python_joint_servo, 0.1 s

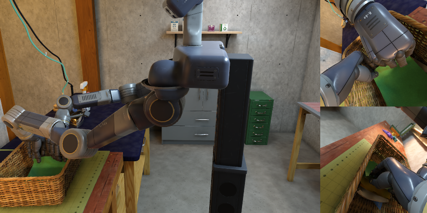R joints 9 68 -73 44 104 -74 -79, 550 29 972, -2 9 -100, -24 97 9, 0, tips 14 36 125, 21 52 126, 4 51 126, -12 47 122, -27 49 109. L joints 1 65 -28 31 53 -79 -65, 645 53 973, -3 11 -99, -24 96 11, 0, tips 16 -37 125, 22 -53 126, 4 -51 126, -13 -47 122, -27 -49 110. Torso joints 679. Base. Camera -35 854 1511, 19 -93 -32, -98 -20 0
right.servo_j([0.160, 1.192, -1.269, 0.775, 1.817, -1.297, -1.376])
right.gripper.move(0.000)
right.move_thumb(0.014, 0.036, 0.125)
right.move_index(0.021, 0.052, 0.126)
right.move_middle(0.004, 0.051, 0.126)
right.move_ring(-0.012, 0.047, 0.122)
right.move_little(-0.027, 0.049, 0.109)
left.servo_j([0.009, 1.142, -0.489, 0.542, 0.918, -1.383, -1.127])
left.gripper.move(0.000)
left.move_thumb(0.016, -0.037, 0.125)
left.move_index(0.022, -0.053, 0.126)
left.move_middle(0.004, -0.051, 0.126)
left.move_ring(-0.013, -0.047, 0.122)
left.move_little(-0.027, -0.049, 0.110)
torso.move(0.679)
base.move(0.000, 0.000, 0.000)

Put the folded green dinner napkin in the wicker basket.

right.servo_j([0.170, 1.185, -1.265, 0.761, 1.818, -1.305, -1.401])
right.move_thumb(0.016, 0.053, 0.120)
right.move_index(0.020, 0.044, 0.123)
right.move_middle(0.005, 0.045, 0.124)
right.move_ring(-0.012, 0.048, 0.122)
right.move_little(-0.027, 0.050, 0.109)
left.servo_j([-0.014, 1.150, -0.490, 0.510, 0.913, -1.359, -1.127])
left.move_thumb(0.016, -0.055, 0.119)
left.move_index(0.021, -0.043, 0.122)
left.move_middle(0.004, -0.046, 0.124)
left.move_little(-0.027, -0.050, 0.109)
